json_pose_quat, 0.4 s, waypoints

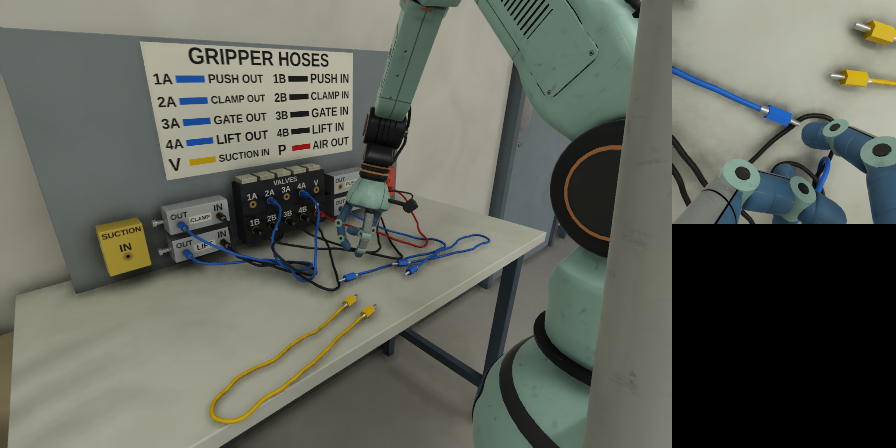R 423 -59 83, 2 25 -97, 8 97 25, 33, tips 0 28 102, 20 12 147, -19 12 147. Base. Camera -83 405 413, 72 -58 -37, -63 -78 -1
{"arm": {"position": [0.423, -0.059, 0.083], "rotation": [0.004, 0.038, 0.991, 0.125], "gripper": 0.033, "thumb": [0.000, 0.028, 0.102], "index": [0.020, 0.012, 0.147], "middle": [-0.019, 0.012, 0.147]}, "base": [0.000, 0.000, 0.000]}

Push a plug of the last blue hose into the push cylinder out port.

{"arm": {"position": [0.361, -0.195, 0.083], "rotation": [-0.010, -0.063, 0.990, 0.124], "index": [0.020, 0.011, 0.147], "middle": [-0.019, 0.012, 0.146]}}
